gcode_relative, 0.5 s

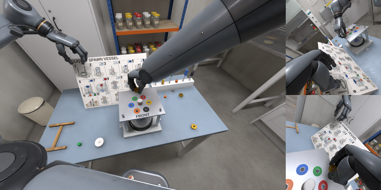R 464 106 196, 0 6 -100, 55 84 5, 18, tips 14 27 123, 25 60 124, 6 64 125, -14 43 56. L 525 419 281, 0 0 -100, -34 94 0, 40, tips 16 -18 123, 26 -75 125, 6 -75 125, -13 -40 67. Base. Head 10 48. Camera 130 12 541, 66 12 -74, 18 -98 0

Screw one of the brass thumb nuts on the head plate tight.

T1 G91 G1 X2.0 Y-1.9 Z2.1 A0.0 B-0.4 C-15.7 S3.4
T1 M100 (thumb) -2.3 -1.4 1.4
T1 M100 (middle) 0.0 -2.5 -1.2
T2 G91 G1 X0.0 Y0.0 Z0.0 A0.0 B0.0 C0.0 S40.3
M100 (base) -0.2 0.0 0.1
